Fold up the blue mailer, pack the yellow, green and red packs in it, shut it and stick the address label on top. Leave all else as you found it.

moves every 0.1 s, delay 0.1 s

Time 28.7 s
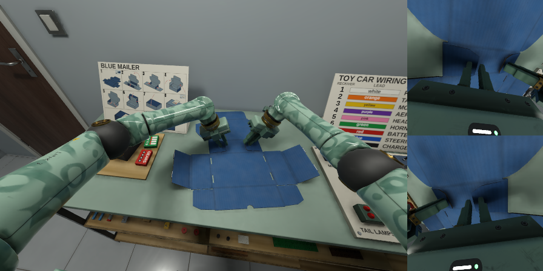C546 R550628359458591497591542505016e583568289 L524627357542591502590458505016e446567310 E508546

R498484499500500500497 L502485499500500500497
R498473498500500501500 L502474498501500499500
R499470494500499502500 L502470495501500498500
R503480485503493500500 L502480490500500497500
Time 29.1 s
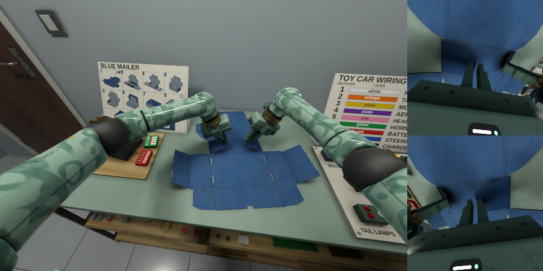C546 R550622358458591498590542505010e586567288 L525621357543590503590457505010e444565311 E508546

R508493477507487497505 L502493487500500496490
R510499472508485495500 L503499485500500496500
R510499471507484495500 L505499486500500496500
R510499471507484495500 L511501486
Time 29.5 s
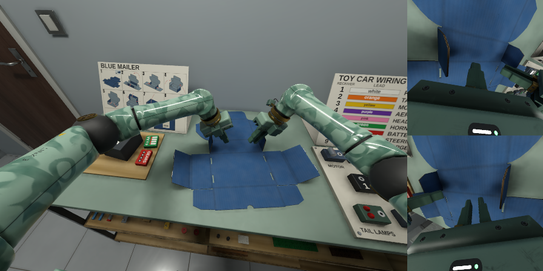C546 R552617349461592499590538522015e598568282 L526616352547588503588453505000e439564311 E508546

R509499472508484495505 L517503488500500498500
R507500472507484495500 L523505490
R505501473507483495511 L526506491
R502502474506483495500 L524507490
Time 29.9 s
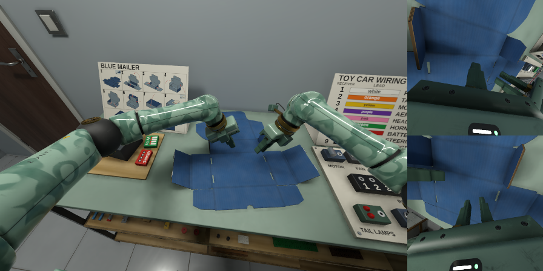C546 R556616336469595501582526550031e610570272 L535618346550587503586450505000e444567310 E508546

R500502476504483495511 L519510487500500501500
R498502477503483494500 L504515481500500503500
R496502477503483494511 L489518478500500504500
R494502477503483495500 L483516480499500504500
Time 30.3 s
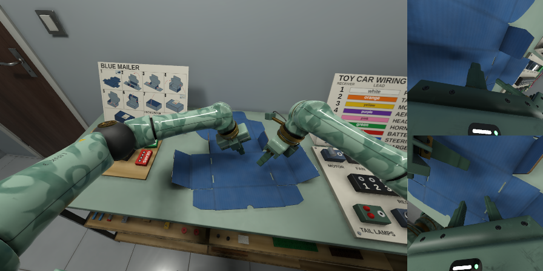C546 R556617326476597501570517569042e613571269 L540622341548588503588452505000e448568309 E508546

R494503478503483495511 L485513484499500503500e487502500
R494503478504483494500 L492510491
R494502477504483494512 L497507497
R494502478503483495500 L499506499
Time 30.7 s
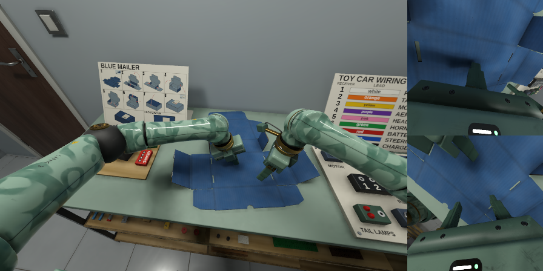C546 R554618317484599501551507586064e615571267 L535629334544590503590456505000e442570309 E508546

R494503478503484495511 L500506499
R494505480504484494500 L500507499
R495508482503483494505 L500509500
R495511485502483495500 L500509500500500501500
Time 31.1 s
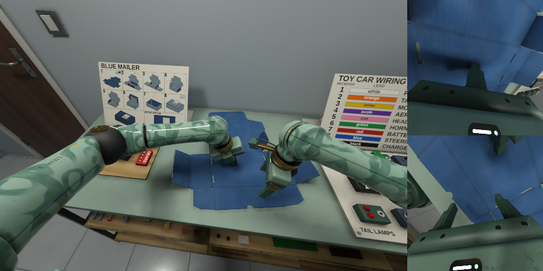C546 R551620306492600504524498597092e616573266 L535630335545589503589455505000e442571309 E508546

R495515488502483495503
R495517492501485495500
R496517495500487496500
R498513498500492498500
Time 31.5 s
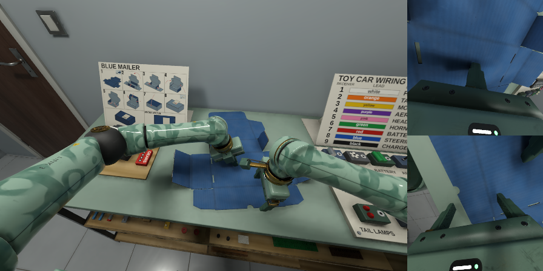C546 R549626302498600505501495600095e614576266 L535630335544590503589456505000e442571309 E508546

R500508499
R500506501
R500506501
hold
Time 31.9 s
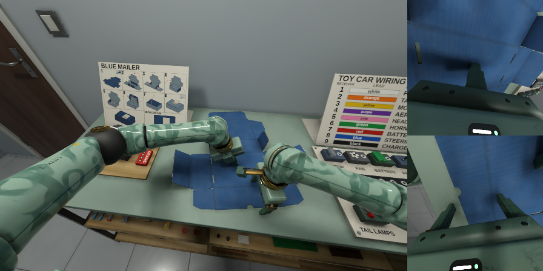C546 R548631301500600505494495600095e612579265 L535630335544590503589456505000e442571309 E508546

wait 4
R501500501
hold
hold
R500500501
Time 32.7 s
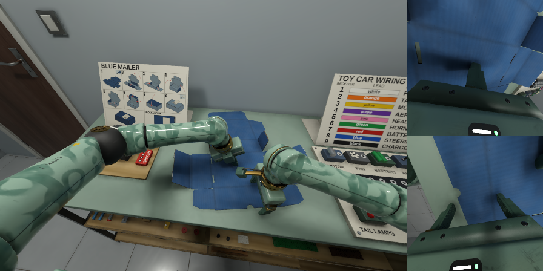C546 R548631301499600505494495600095e612579265 L535630335544590503589456505000e442571309 E508546

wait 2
R500502500
R500503500
hold
R501501501
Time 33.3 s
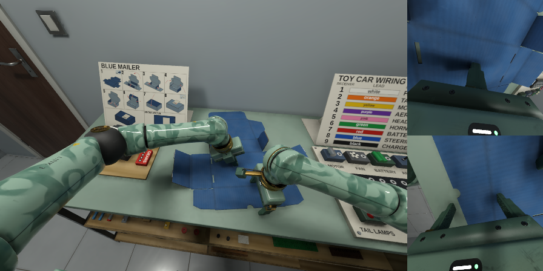C546 R548632301500600505494495600095e612579265 L535630335544590503589456505000e442571309 E508546

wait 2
R500502510
R500502517501501500500
R499502517501501500500
R499501512502500500494
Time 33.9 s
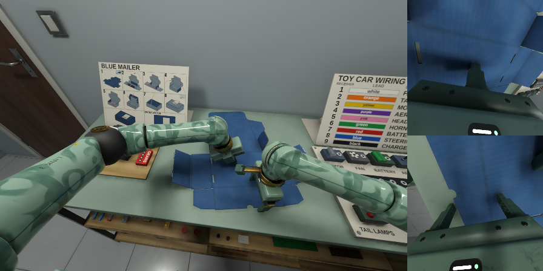C546 R548632305500600503495497600097e610579267 L535630335544590503589456505000e442571309 E508546

R499496510505501500500
R500501498499501500500 L500502501500500500510
L501502500499500500505
hold
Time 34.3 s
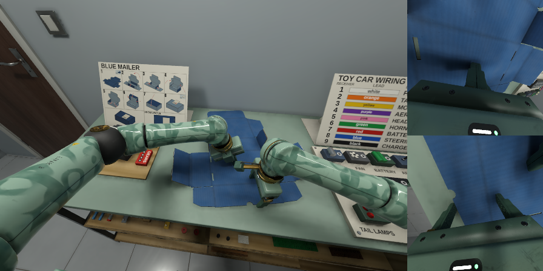C546 R548632305500600503495497600090e610579267 L535629335545589504589455505010e442571309 E508546

hold
R500500500
L500504499
L500506498
R500500501502500500505 L501508498500501501500
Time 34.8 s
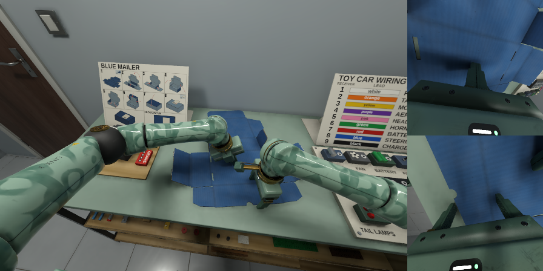C546 R548632305500600502495498600090e610579267 L534630335544590504589455506000e442571309 E508546

R499501501503500501500 L501510497
R499502503503500501500 L501510497
R499503506 L501510497
R499501507502500500500
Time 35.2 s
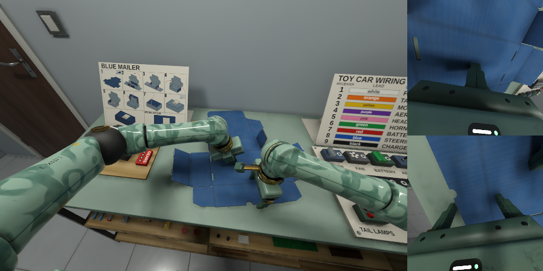C546 R548632306500600505495495600091e611579267 L534630336544590504590456505000e442571309 E508546

R500496505505500501500
R500490500508501501483
R501484496512501501500
R501481496515500501462
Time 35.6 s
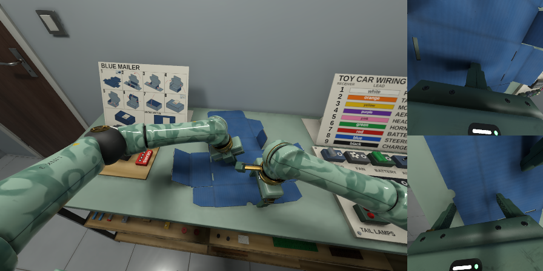C546 R548629306499599513495487599078e612579266 L535630335544590504590456505000e442571309 E508546

R501479497516500501500
R502479500516500502491
R504480506514499504500
R505483512510498506494
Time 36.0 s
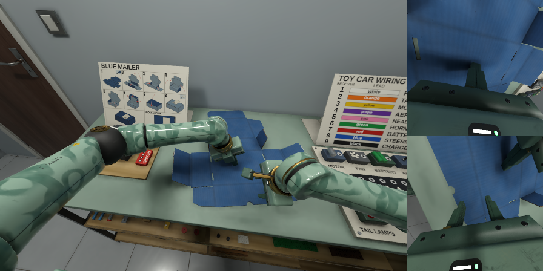C546 R549619306495592538495462592046e618577259 L535630335544590504590456505000e442571309 E508546

R505487518508497507500
R506492522505496507490
R507498524502496507500
R506504524501496508490
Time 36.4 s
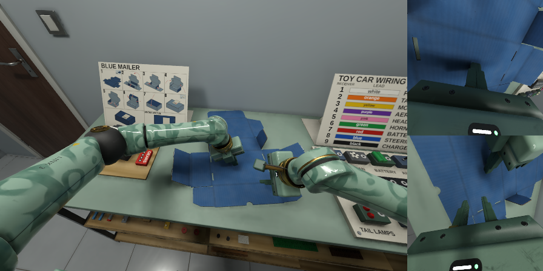C546 R551615314485588544495455589030e622576255 L535630335544590504590456505000e442571309 E508546

R506509523501497507500
R505513521500497506494
R504516519500497505500
R503515516500498504500
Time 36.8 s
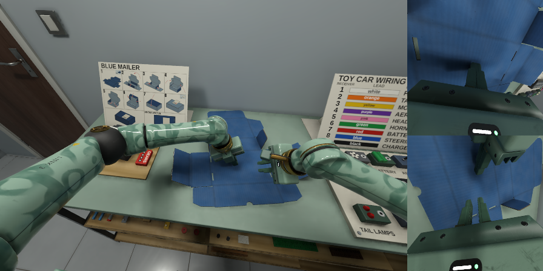C546 R553620323474586543495454589014e622576253 L535630335544590504590456505000e442571309 E508546

R501514511
R500512507
R500508505
R500505503
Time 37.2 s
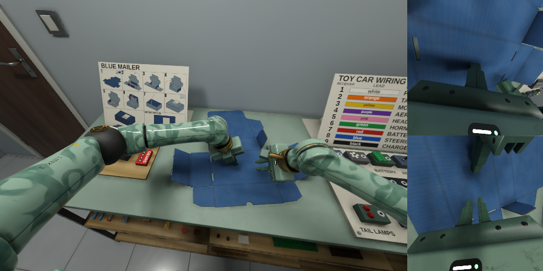C546 R553625328471586543495454589014e621579253 L535630335544590504590456505000e442571309 E508546

R500505502
hold
hold
R501489500496500500496
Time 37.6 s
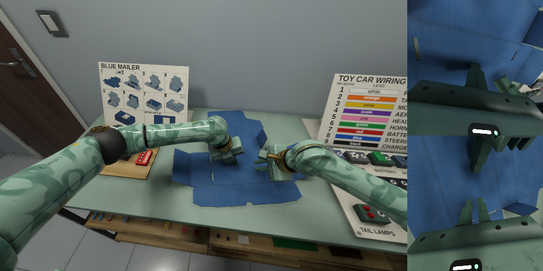C546 R553627328471586543495454589014e620580254 L535630335544590504590456505000e442571309 E508546

R504468500488500499500
R507457495482500499490
R511463487480499499500
R517476475480499499500
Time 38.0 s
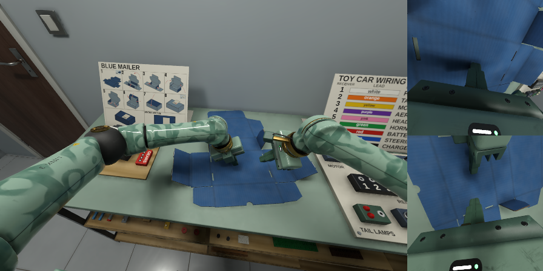C546 R556613327472592527496471596000e621572260 L535630335544590504590456505000e443571309 E508546

R523488463481499499500
R528497457483503500500
R533503456488510500500
R527505466493511500500
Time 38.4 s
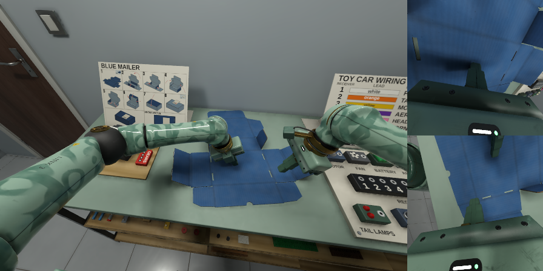C546 R568609308474596503502497600000e630561252 L535630335544590504590456505000e442571309 E508546

R513502483
R503501496
hold
hold
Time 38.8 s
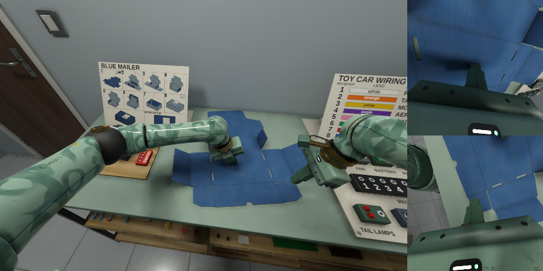C546 R571610304474596502507500600000e632560247 L535630335544590504590456505000e442571309 E508546

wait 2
R501501500
hold
R501500500
hold
R500500500
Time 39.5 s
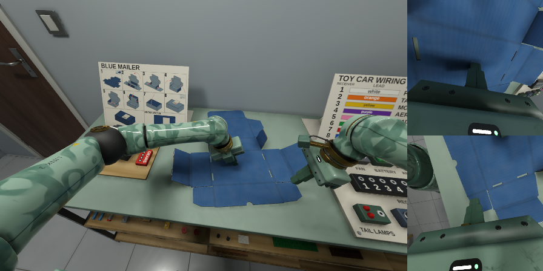C546 R571610304474596502507500600000e632560247 L535630335544590504590456505000e442571309 E508546

R499501500500500500522
R491506500501499498500
R481512501501498495540 L501509497
R470518502502496491540 L501504497
R462523501502495489540 L501499498
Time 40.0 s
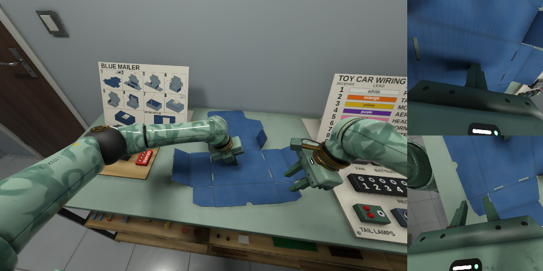C546 R565613304479598503505498600062e627563254 L534630335544590504590456505000e442571309 E508546

R463527500502495489530 L500498502
R468528499502496489505 L498499507
R477526498502497491500 L498502506
R485521499501497494500 L499504502
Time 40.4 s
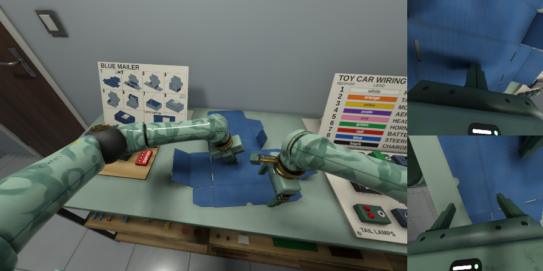C546 R552624304494600504497496600095e617569265 L534629336543590503590456505000e443570309 E508546

R493515499 L500506500
R498509499 L500507500
R500507500 L500509500
R501506501 L500511500
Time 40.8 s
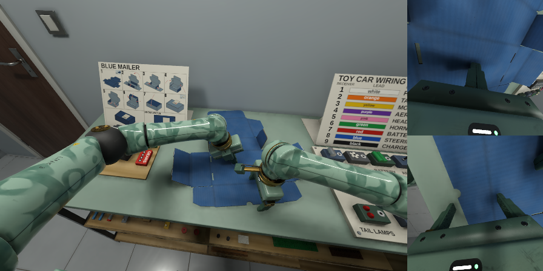C546 R548631304499600505494495600095e613574269 L534630337544590503590456505000e443571309 E508546

hold
hold
R501503508
R502503514
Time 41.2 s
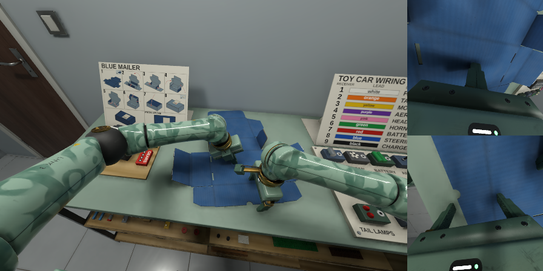C546 R548632304499600505494495600095e612574269 L534630337544590503589456505000e443571309 E508546

R502503516e496505501
R501502513
R500502510
R500501511504500500493 L500511500
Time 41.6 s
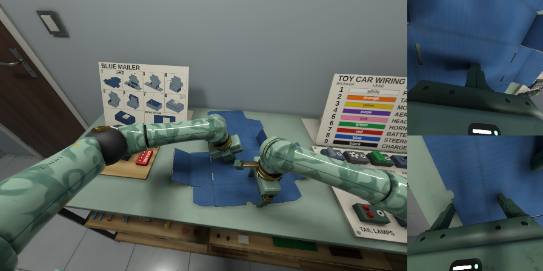C546 R548632308500600502494498600097e611575270 L534630338544590504590456505000e443571309 E508546

R500497510506501500500
R500492508508501501481
R500486503511501502500
R501503507499500499500 L501501502500500500500
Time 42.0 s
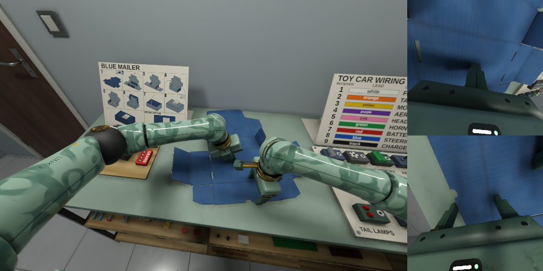C546 R548630307499600507494493600078e612574269 L534630338544590504590456504000e443571309 E508546

R501511507
R501504508499501500500
hold
hold
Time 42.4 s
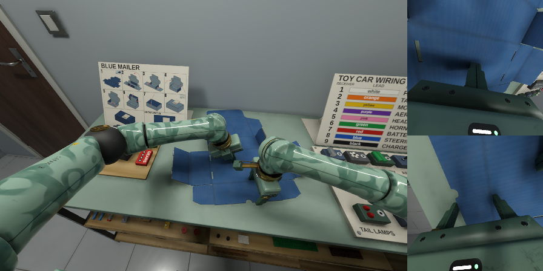C546 R548632307500600501493499600077e610574271 L534630338544590504590456504000e442571309 E508546

R502499507504501500500 L501505501
R502498507506501500500 L501507501
R502499507507500501500 L500509501
R502499508507500501500 L500511502
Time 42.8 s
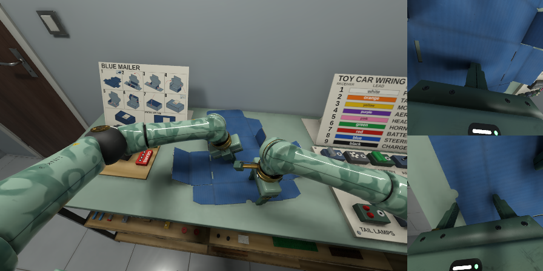C546 R548632307500600505494495600077e612575269 L534630338544590504590456504000e443571309 E508546

R502500510
R502501512
R502501514
R502500516504501499507
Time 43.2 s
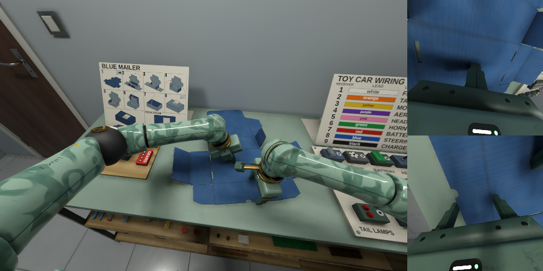C546 R548632307499600506493494600078e612575270 L534630339544589504589455504000e443572310 E508546

R502497516506501500500
R502492516508501500500 L501510501
R502486516512501500500
R502480518517501501500
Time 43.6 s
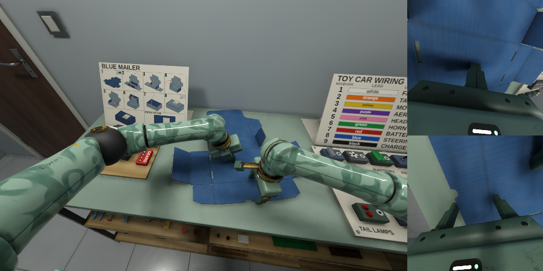C546 R548630308499600508493491599080e612574270 L534630339544590505589456504000e442572310 E508546

R502476521520501501500
R503474524522501501500
R505475528522501503500
R505479525517499506490
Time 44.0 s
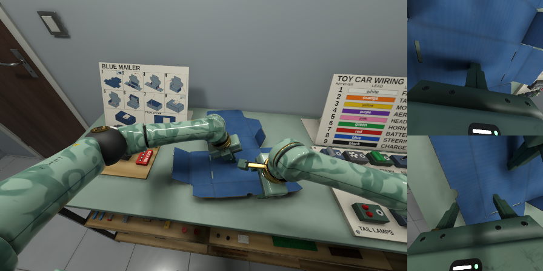C546 R548621311498596528493472596077e616572268 L534630339544589505589455504000e443572310 E508546

R506483522512497507484
R507488521509497507469
R508495521506497507500
R508502521502496507480
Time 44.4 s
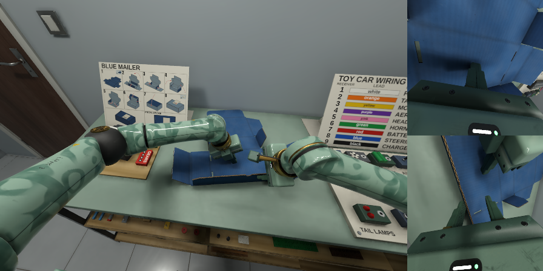C546 R550614319487589545495455589040e620571261 L534630338545589504589455504000e443571309 E508546

R508508522501496507500
R506512521501497506493
R506516520501497505500
R505517519501498504500
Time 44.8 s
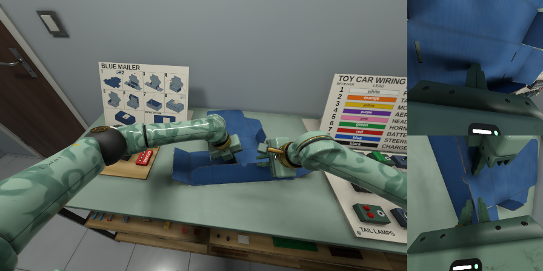C546 R552617327476586545495453588014e622573258 L534630338544589504589455504000e443571309 E508546

R503516515500499502500
R503515513
R503516513
R504515511
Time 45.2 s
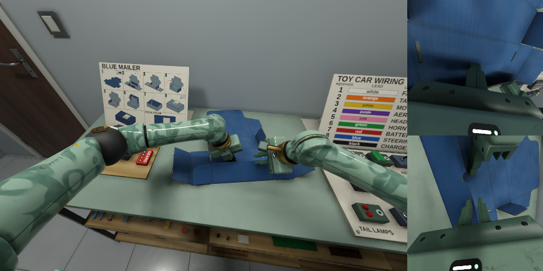C546 R553622333471585544494453588014e621575259 L534630339545589505589455504000e443572310 E508546

R504515510
R504515510
hold
R504509509500501499496
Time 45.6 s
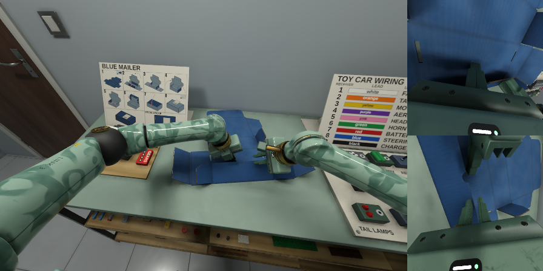C546 R553623334471585543494453588014e620575260 L534630339545589505589455504000e443572310 E508546

R506489508493501499500
R508467505486500498487
R510461494482499499500
R514469482481499499500
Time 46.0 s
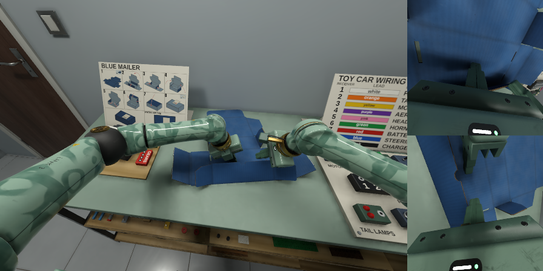C546 R555615334472591531494467594000e620567265 L534630338545589504589455505000e442571309 E508546

R521483470481500499500
R526494460482501499500
R531501456486506500500
R532505460491511501500
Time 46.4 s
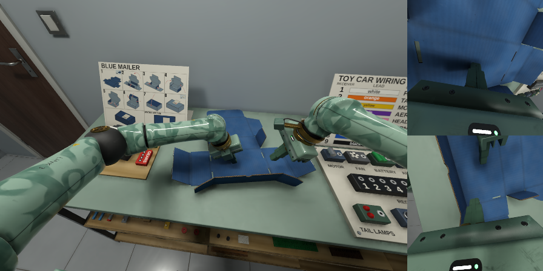C546 R563608322474596509495490599000e624560262 L534630338545589504589455505000e443571309 E508546

R521504475495508501500
R507502492497503500500
hold
hold
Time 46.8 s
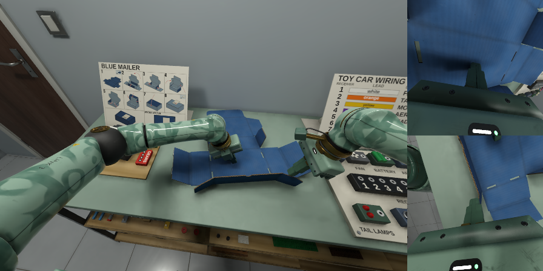C546 R571609310473596504506498600000e631558252 L534630338544590504589455504000e442571309 E508546

R509517489497507501500 L500511502
R516533480495514501500 L500512502
R513538487494516501500
R506537501493515502500
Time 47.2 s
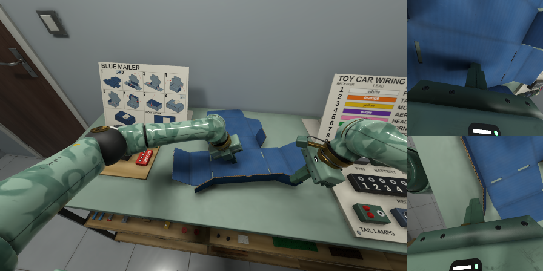C546 R575616306473596503517502599000e632559247 L534630338545589504589455504000e443571309 E508546

R510527514493516502500
R517515523494516501500
R517507528494516501500
R511503531494516501500
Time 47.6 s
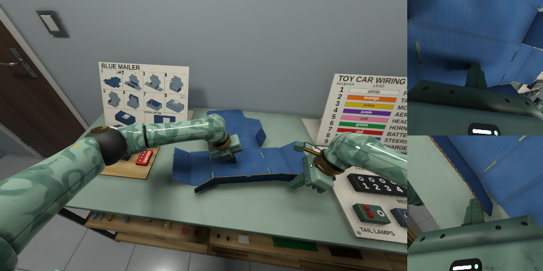C546 R580628310472596500540512591000e631563248 L534630338545589504589455504000e443572309 E508546

R502500533494516501500
R493500532494516501500
R484501528494516502500
R478501524494516502500
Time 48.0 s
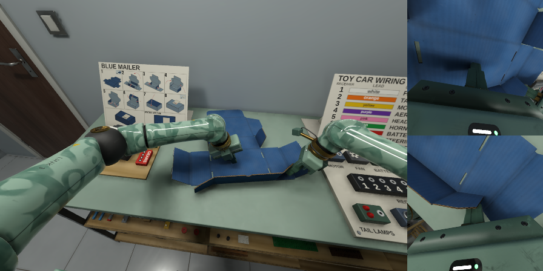C546 R581628323470595498561521577000e625565259 L534630338545589504589455504000e442572309 E508546

R473501516494516501500
R471500509494516501500
R471500500494516502500
R473501493494515502500
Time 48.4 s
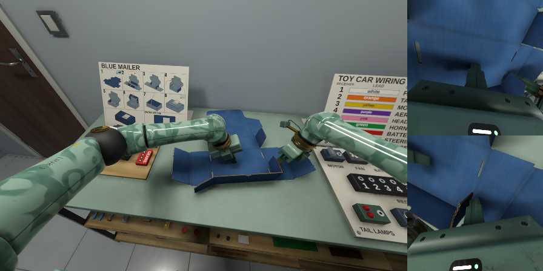C546 R570628330468595497577528557000e618566268 L534630338545589504589455504000e443572309 E508546

R477501489494515501500
R482500486494516501500
R487500485494516502500
R493501486493515502500
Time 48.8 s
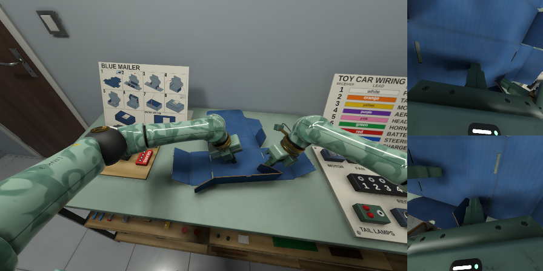C546 R559628325466594497588533534000e618566268 L534630338545589504589455504000e443571309 E508546

R496501491493515502500
R498500498494515502500
R497499511496509503500
R494498523498503504500 L499510501
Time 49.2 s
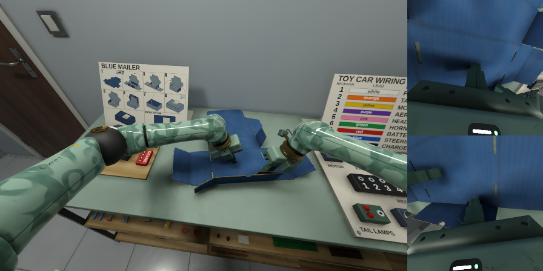C546 R557628322463593497592537507000e619566267 L534630338545589504589455504000e443572309 E508546

R492497529499500503500 L493502501
R493496528 L485491499
R495496522502500495500 L477475492499499502500
R498497515505500490510 L475460483499499503500
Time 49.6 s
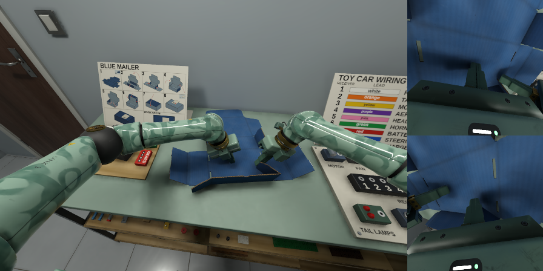C546 R554627331459591496591541506000e612566272 L530629337544590504590456505000e438570309 E508546

R499499511506501488500 L474457475499500505500
R499501509506501486540 L475461470498500505500
R498505504505501486540 L476473462498500504500
R497508500505501486540 L476486453
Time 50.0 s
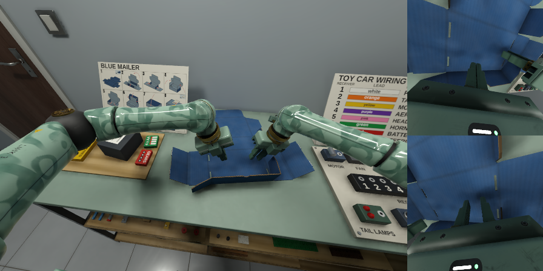C546 R553626338476597503597523508040e608563278 L519612328539592503592461506000e426559311 E508546

R496510497505501486538 L477494449
R497509497505501487500 L478500449499500500500
R498508498503501493500 L483514458
R499506498 L488526471
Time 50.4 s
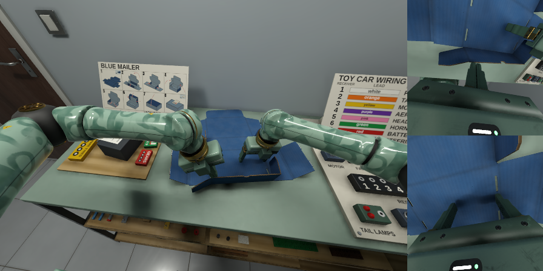C546 R552631337498599512600501507088e604562281 L508609305538592503592462507000e414558308 E508546

R500506499 L495530486
R500506499500500500500 L499527497
R500508499 L500516501
R500510499 L498506502
